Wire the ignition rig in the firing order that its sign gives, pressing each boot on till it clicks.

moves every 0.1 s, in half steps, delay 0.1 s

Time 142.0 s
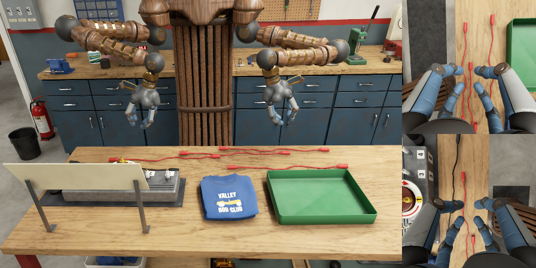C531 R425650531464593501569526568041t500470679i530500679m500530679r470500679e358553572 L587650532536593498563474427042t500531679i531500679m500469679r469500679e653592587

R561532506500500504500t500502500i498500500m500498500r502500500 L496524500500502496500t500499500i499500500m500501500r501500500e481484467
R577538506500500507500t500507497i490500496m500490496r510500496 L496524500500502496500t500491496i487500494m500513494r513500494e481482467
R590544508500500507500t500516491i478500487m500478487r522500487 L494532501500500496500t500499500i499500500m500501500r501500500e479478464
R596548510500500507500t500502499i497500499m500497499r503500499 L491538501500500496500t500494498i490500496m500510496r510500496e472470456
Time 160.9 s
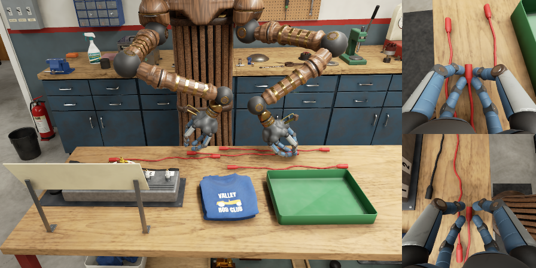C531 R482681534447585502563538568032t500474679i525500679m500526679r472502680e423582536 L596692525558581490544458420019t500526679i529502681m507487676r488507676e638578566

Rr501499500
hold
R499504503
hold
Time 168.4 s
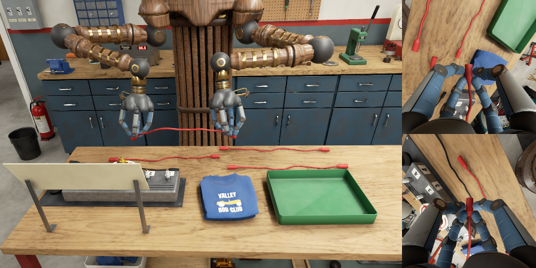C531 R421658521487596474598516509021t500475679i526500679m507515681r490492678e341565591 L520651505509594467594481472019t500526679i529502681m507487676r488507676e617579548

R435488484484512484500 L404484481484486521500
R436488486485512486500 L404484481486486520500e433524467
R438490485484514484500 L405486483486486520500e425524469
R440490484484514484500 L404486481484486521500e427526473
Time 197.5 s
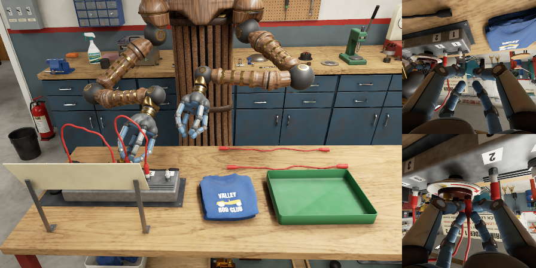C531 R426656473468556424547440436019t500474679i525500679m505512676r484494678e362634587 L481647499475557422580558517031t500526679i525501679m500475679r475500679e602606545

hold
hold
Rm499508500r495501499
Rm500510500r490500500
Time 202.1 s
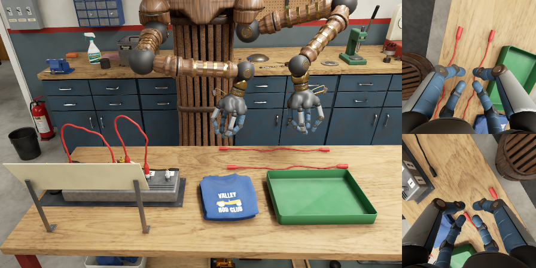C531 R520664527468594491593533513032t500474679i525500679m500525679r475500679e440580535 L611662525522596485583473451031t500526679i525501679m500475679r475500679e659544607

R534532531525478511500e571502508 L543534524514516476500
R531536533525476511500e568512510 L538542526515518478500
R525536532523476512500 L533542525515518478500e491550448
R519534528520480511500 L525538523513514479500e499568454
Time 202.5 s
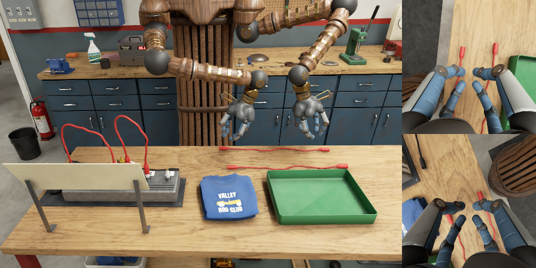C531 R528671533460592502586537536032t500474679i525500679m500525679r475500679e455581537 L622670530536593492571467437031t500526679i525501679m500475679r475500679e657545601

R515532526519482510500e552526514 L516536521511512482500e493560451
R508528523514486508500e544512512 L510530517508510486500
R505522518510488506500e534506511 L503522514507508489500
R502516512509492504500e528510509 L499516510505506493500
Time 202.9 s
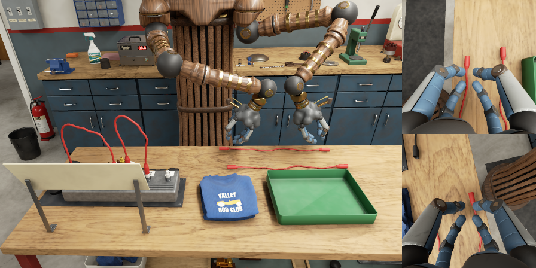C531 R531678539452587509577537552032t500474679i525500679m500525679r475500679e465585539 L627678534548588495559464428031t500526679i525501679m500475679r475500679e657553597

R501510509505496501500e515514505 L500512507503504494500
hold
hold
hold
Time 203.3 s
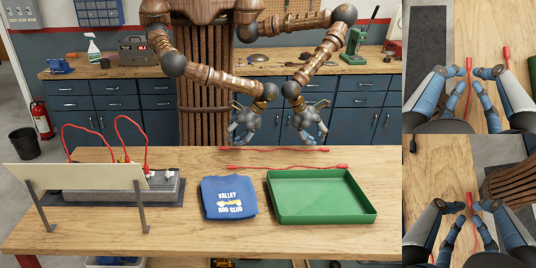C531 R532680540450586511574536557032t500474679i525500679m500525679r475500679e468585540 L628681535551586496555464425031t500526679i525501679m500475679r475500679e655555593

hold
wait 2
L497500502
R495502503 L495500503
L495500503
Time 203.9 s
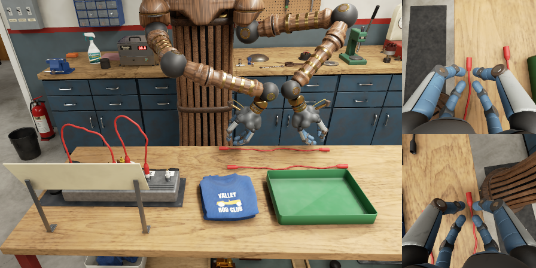C531 R532680540450586511574536557032t500474679i525500679m500525679r475500679e468585540 L628680535551586496555464425031t500526679i525501679m500475679r475500679e655555593

hold
hold
hold
R492506507499494503500 L508506502499500498500
R484514509501490506500 L517512502500502496500
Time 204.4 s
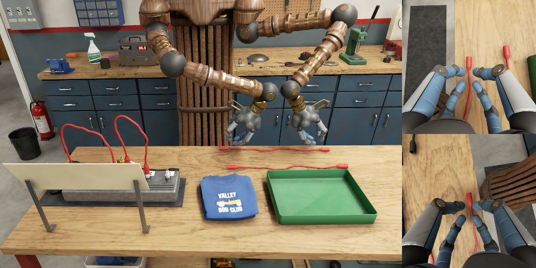C531 R531680540450586511574536557032t500474679i525500679m500525679r475500679e468585540 L627680535551586496555464425031t500526679i525501679m500475679r475500679e655555593

R477524513501486509500 L527520503499502491500
R475528512500484512500 L533526502498502489500
R476530511501486509500 L532530500499502491500
R482532508501490506500 L529530502500502493500
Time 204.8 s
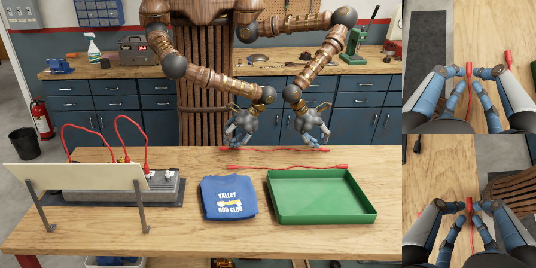C531 R527684542443582506565540564032t500474679i525500679m500525679r475500679e470588540 L633685534556583495553460425031t500526679i525501679m500475679r475500679e656558592

R487530505 L515530503
R491526505e505516504 L506526503e499550487
R495514503 L501516502e501542490
hold
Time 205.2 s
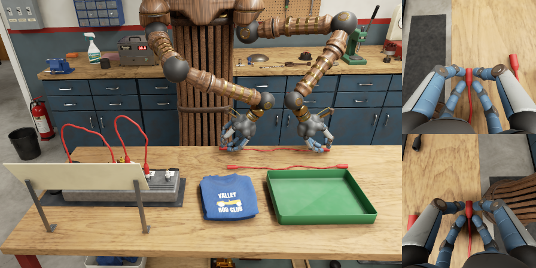C531 R524691543441581504561542567032t500474679i525500679m500525679r475500679e470591541 L638691534558581495551459424031t500526679i525501679m500475679r475500679e657564592

hold
L498500501499500498500
hold
hold
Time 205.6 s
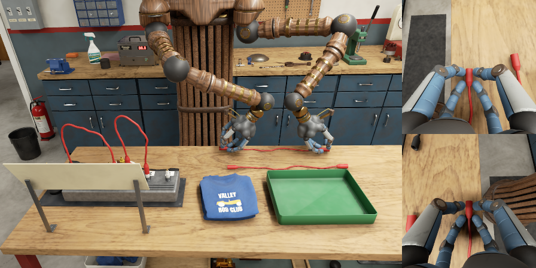C531 R524691543441581504561542567032t500474679i525500679m500525679r475500679e471591541 L638692534558581495551459424031t500526679i525501679m500475679r475500679e657565593

L501498502
hold
L501500502
hold
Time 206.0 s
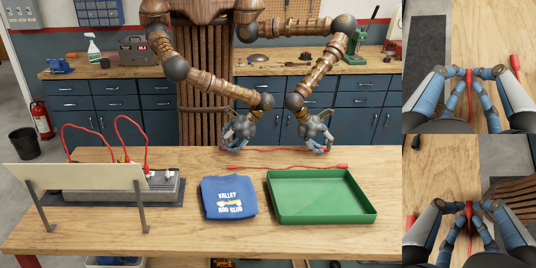C531 R524691543441581504561542567032t500474679i525500679m500525679r475500679e470591541 L638691534559581495551459424031t500526679i525501679m500475679r475500679e657565593

L499500503
hold
Lm500510500r510500500
Lm500515494r516500494
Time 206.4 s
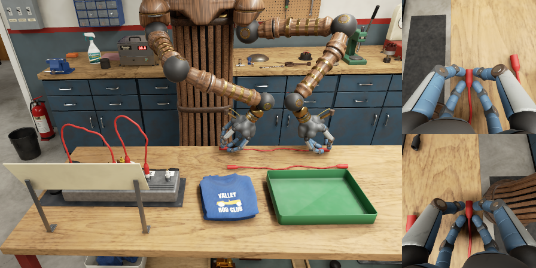C531 R524691543441581504561542567032t500474679i525500679m500525679r475500679e470591541 L638692534559581495551459424031t500526679i525501679m500475679r475500679e657565593

Lm500518492r518500492
Lm497518489r518497489
Lm494514492r513494492
Lm492511494r511492494
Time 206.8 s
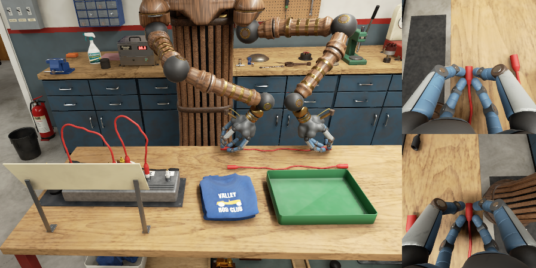C531 R524691543441581504561542567032t500474679i525500679m500525679r475500679e470591541 L638692534559581495551459424021t500526679i525501679m506485676r485506676e657565593

hold
hold
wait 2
Lm493517491r517493491
Lm492517491r517492491
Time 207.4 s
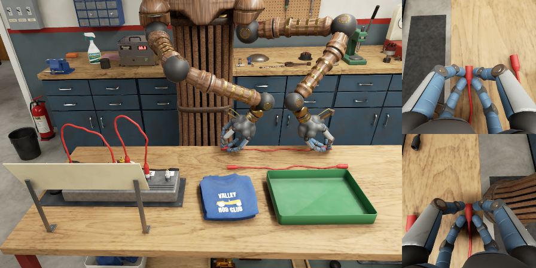C531 R524691543441581504561542567032t500474679i525500679m500525679r475500679e470591541 L638692534559581495551459424021t500525678i525501679m506485676r485506676e657565593

hold
hold
hold
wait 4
R500502504
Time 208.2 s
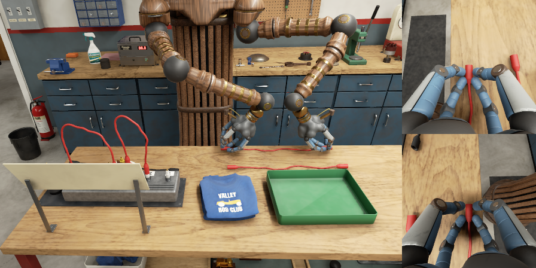C531 R524691543441581504561542567032t500474679i525500679m500525679r475500679e470591541 L638692534559581495551459424019t500525678i525501679m507487676r487507676e657565593

R502502503
hold
hold
R499500503
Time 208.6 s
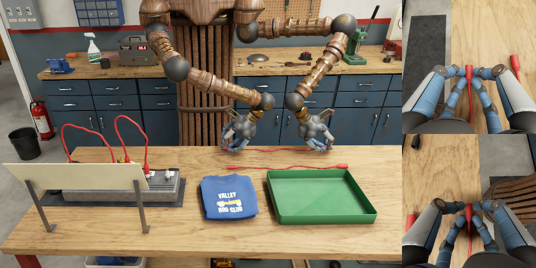C531 R525691543441581504561542567032t500474679i525500679m500525679r475500679e471591541 L638692534559581495551459424019t500525678i525501679m507487676r487507676e657565593

hold
Rm500490500r510500500
Rm500484494r516500494
Rm500482491r518500492
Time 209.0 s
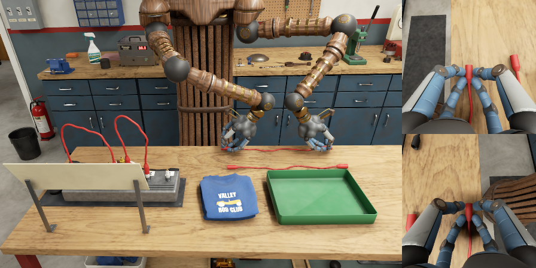C531 R525691543441581504561542567029t500474679i525500679m501522680r478499680e471591541 L638692534559581495551459424019t500525678i525501679m507487676r487507676e657565593

Rm498481489r518502489
Rm495486492r514505492
Rm493488494r511508494
hold
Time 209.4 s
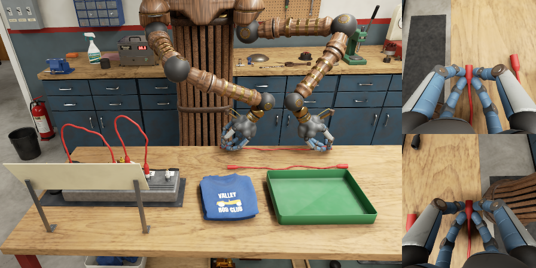C531 R525691543441581504561542567022t500474679i525500679m506515676r485494676e471591541 L638692534558581495551459424019t500525678i525501679m507487676r487507676e657565593

hold
hold
hold
Rm493482490r517507491
hold
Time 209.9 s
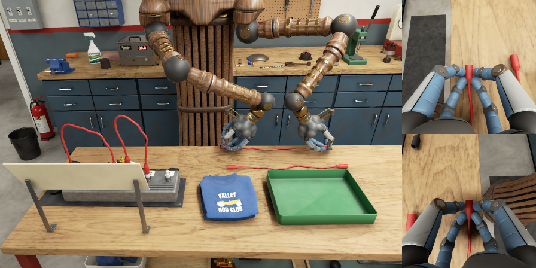C531 R525691543441581504561542567022t500474679i525500679m506516677r485495676e471591541 L638692534558581495551459424019t500525678i525501679m507487676r487507676e657565593

hold
Rm491485491
Rr514510492
hold
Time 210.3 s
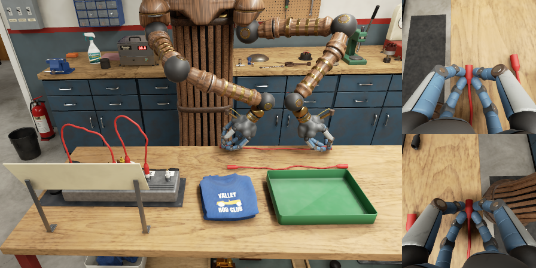C531 R525691543441581504561542567021t500474679i525500679m507514676r487493676e471591541 L638692534558581495551459424019t500525678i525501679m507487676r487507676e657565593

hold
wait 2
R489484502499500498500 L494480501498498501500
R480464498496502498500 L485460502498496504500
R463452491492506491500 L468444500492492509500
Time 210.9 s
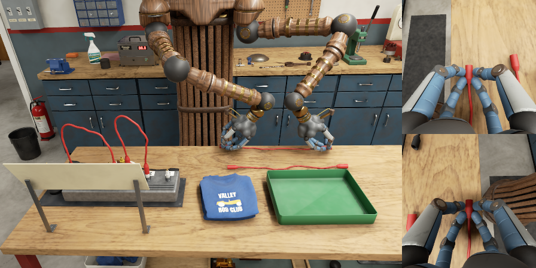C531 R524690542441581504561542567021t500474679i525500679m507514676r487493676e470590541 L638690534558581495551459425019t500525678i525500679m507487676r487507676e657564593

R445450488487512485500 L449440499486486515500
R425454481486514483500e392458477 L430438499485484518500
R415460477486514483500e379456482 L416440495486484520500
R412462475486516483500e375462491 L410444496487484521500e493508483
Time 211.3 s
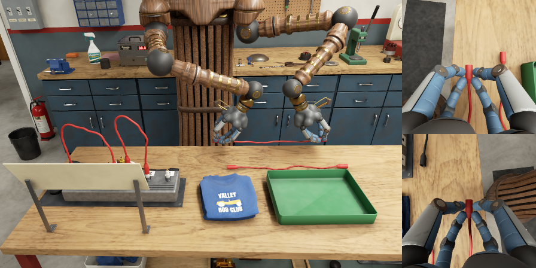C531 R514680539450586500570541559020t500474679i525500679m507514676r487493676e452581536 L627678533550586492561458433019t500525678i525500679m507487676r487507676e658557598

R414464475485516481500e374468498 L408446497485484522500e491502480
R417464476485514481500e377470506 L407448495484484521500e490502474
R418470478486514483500e379476514 L403452496484484521500e488512468
R419470475486514483500e381478522 L401454497484484521500e488516463
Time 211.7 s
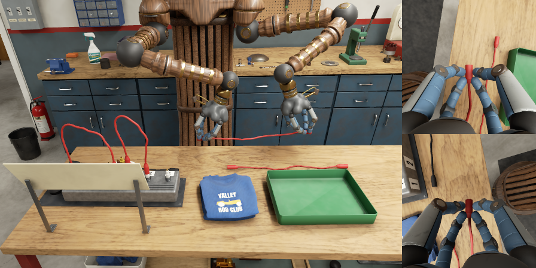C531 R496672533463592494581536546020t500474679i525500679m507514676r487493676e424571536 L608666532537592488575462446019t500525678i525501679m507487676r488508676e658555599

R419474475486514483500e383482530 L403456496484484521500e484518456
R420478477487514485500e386488535 L400460495486486520500e479522447
R420480477487514485500e390492542 L399464493486486520500e475524441
R422480476487512485500e393494547 L399466493486486520500e470526436
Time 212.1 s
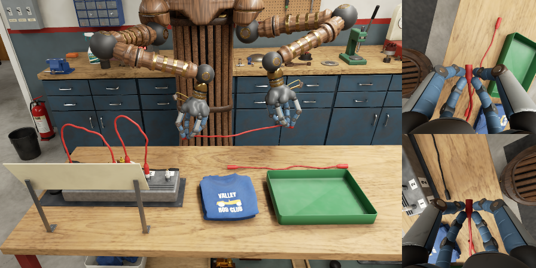C531 R478666528474596487590529533020t500474679i525500679m507514676r487493676e398564543 L586656530525595481586469459019t500525678i525500679m507487676r488508676e656556594

R422482476487512485500e396498553 L398468494488488519500e468524433
R423484478487512485500e401502557 L399470493488488519500e462528430
R425486478487512485500e408506560 L399472493486486520500e459530429
R427488477487512485500e414510563 L399474493485486518500e454528425
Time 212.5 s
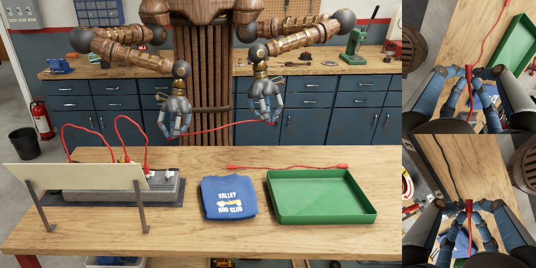C531 R461662522484596479595521521020t500474679i525500679m507514676r487493676e375561556 L564649528514595473593478471019t500525678i525500679m507487676r488508676e651560583

R427488477487512485500e419514565 L399478493487488517500e446528422
R428490479487512485500e426518568 L397478492488488519500e442528423
R431490480487512485500e432520567 L397480492488488519500e437528426
R431492480487512485500e438524568 L398482491487488517500e432528426
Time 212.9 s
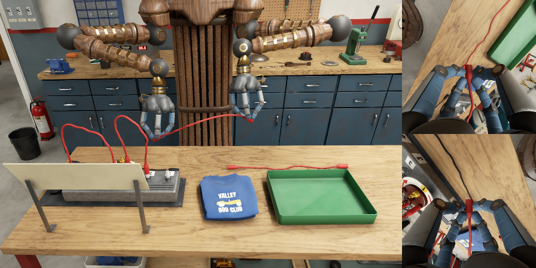C531 R446659516493595470599511511020t500474679i525500679m507514676r487493676e356562572 L541643526505594465598489483019t500525678i525501679m507487676r488508676e640563569

R432492479487512485500e442528568 L398484491487488517500e427526429
R435492480487512485500e451532563 L397484490487488517500
R436492481487512485500e459532561 L397486490487488517500
R437492483486512483500e462534563 L397488492486488520500
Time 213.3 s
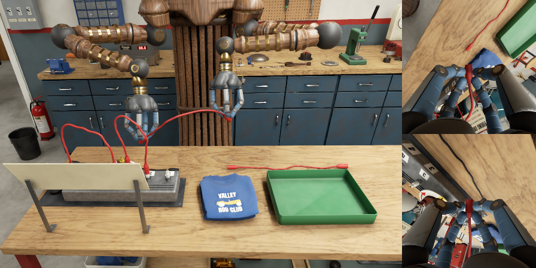C531 R431657511501592461600500501020t500474679i525500679m507514676r487493676e341565591 L518639524497590457600500493019t500525678i525500679m507487676r488508675e624566554

R439494482486512483500e466542561 L398490491486488520500
R442492483485512486500e473538553 L399490489485488518500
R443494484485512486500e478544550 L399494489485486518500
R444494483486514483500 L397494490486486520500
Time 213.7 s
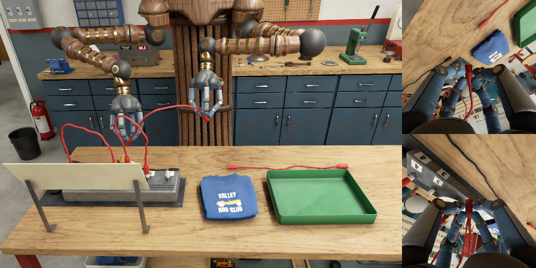C531 R417655506508587452599487493020t500474679i525500679m507514676r487493676e332571609 L495636521490584447599513502019t500525678i525500679m507487676r488508675e604570542

R445496485486514483500 L396494488486486520500
R448494486484512484500e489544541 L397498485486486520500
R452496484484512484500 L400502483483486519500
R454496480486514483500 L402502478483486519500e415530484
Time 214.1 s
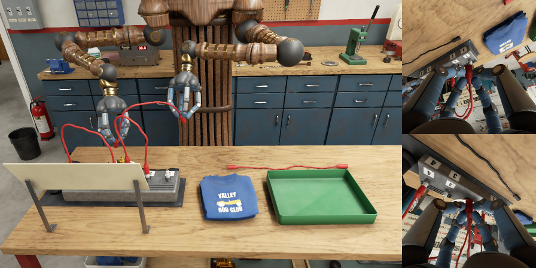C531 R404654502513580441595474486020t500474679i525500679m507514676r487493676e328580625 L471635517485577438595527511019t500525678i525500679m507487676r488508675e581577534

R458498476486514483500 L403506472484486521500e416530490
R462498471483514482500 L406506464484486521500
R467500466483514482500 L409510458484486521500
R474500459483514482500 L413514449484488521500e435540503
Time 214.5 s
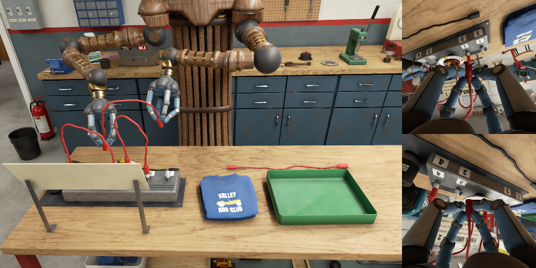C531 R394653496516571431589460480020t500474679i525500679m507514676r487493676e327591635 L449636510483567428589543518019t500525678i525500679m507487676r488508675e560582532

R479502452486514483500 L422516441483488519500e443534505
R486504448488512486500 L439516438487490517500e453530506
R493506448490508490500 L457516437489492513500e471526505
R498504453493506495500 L477512444492496509500
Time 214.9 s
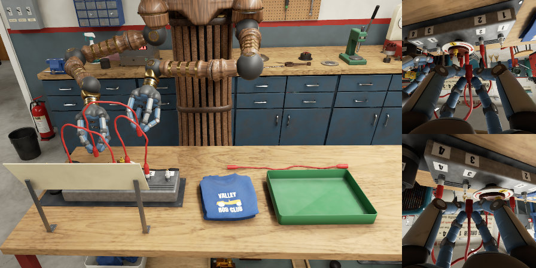C531 R389653485518561423581447476020t500474679i525500679m507514676r487493676e329604636 L431638498482557420580556522019t500525678i525500679m507487676r488508675e545588533

R501502458496504498500 L492508454
R504502470 L502504467
R503502482 L503502477498500501500
R501500495498500501500 L502500492
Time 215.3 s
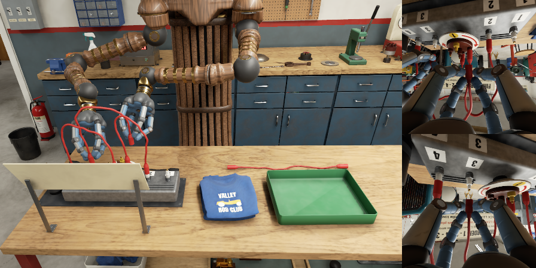C531 R388654475517558421579443476020t500474679i525500679m507514676r487493676e331608629 L427640487482554418577560522019t500525678i525501679m507487676r488508675e543591534

R501500502 L503500501
R502500503
hold
hold
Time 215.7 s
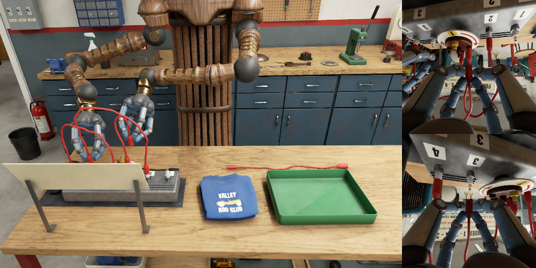C531 R388654474517558420579443476020t500474679i525500679m507514676r487493676e331608629 L427640486482553417577560522019t500525678i525501679m507487676r488508675e543591534

hold
R504500502
R506500503 L505500504
hold
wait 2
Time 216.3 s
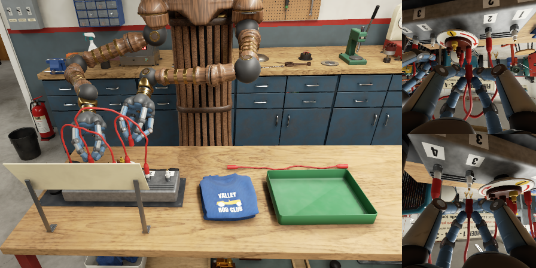C531 R388654474517558420579443476020t500474679i525500679m507514676r487493676e331609628 L427641486481553417577560522019t500525678i525501679m507487676r488508675e544591534

R502518503497500499500
R503534505
R503534505
R502524503
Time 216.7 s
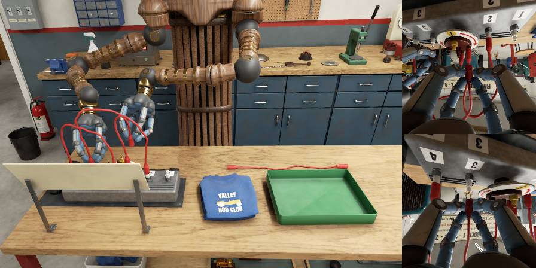C531 R388658474518557420579443477020t500474679i525500679m507514676r487493676e332612629 L427641486481553417577560522019t500525678i525501679m507487676r488508675e543591534

R502520503
R502518503
hold
R502504503
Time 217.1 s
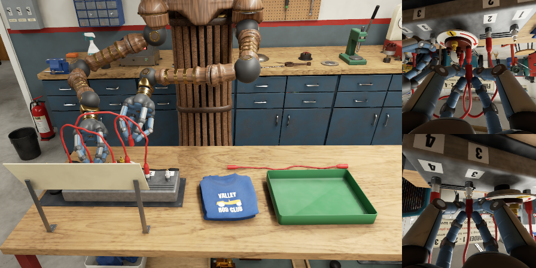C531 R388662474518557420579443477020t500474679i525500679m507514676r487493676e334616630 L427640486481553417577560522019t500525678i525501679m507487676r488508675e543591534

hold
hold
hold
R503510505
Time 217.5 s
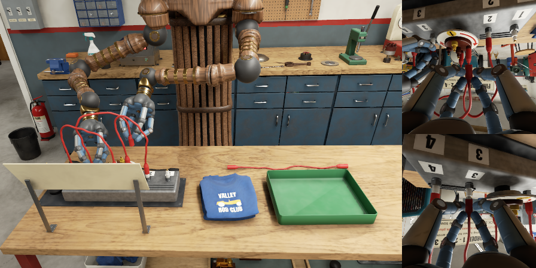C531 R388662474517557419579443477020t500474679i525500679m506513676r487494676e334616630 L427640486482553417577560522019t500525678i525501679m507487676r488508675e543591534

R502518508
R501524509
R502528508
R501530506
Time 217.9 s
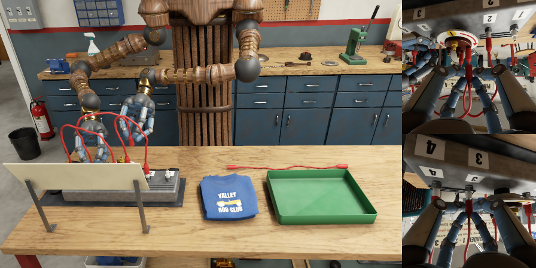C531 R388664475517556419579443477022t500474679i525500679m504515677r485496677e334618631 L427640486481553417577560522019t500525678i525501679m507487676r488508675e543591534

R502530503
R502528503
R503524501
R504510495e500482456
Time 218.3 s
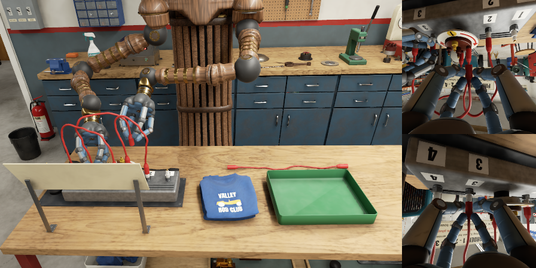C531 R388666476517555418579442478024t500474679i525500679m501518678r482498678e335620633 L427640486481553417577560521019t500525678i525501679m507487676r488508675e543591534

R505496493
R506494494
hold
hold
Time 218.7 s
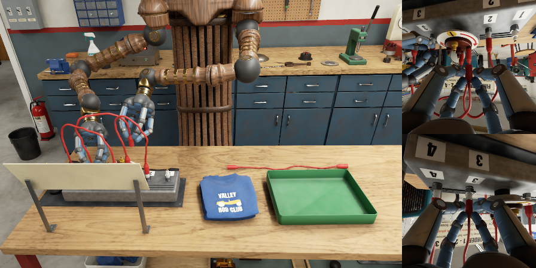C531 R388665475517556419579443477021t500474679i525500679m505514676r486495676e334617631 L427641485482553417577560522019t500525678i525501679m507487676r488508675e543591534

hold
Rm499507500r493501500
R504504500500498500500m500510500r490500500
R504502500m500510500
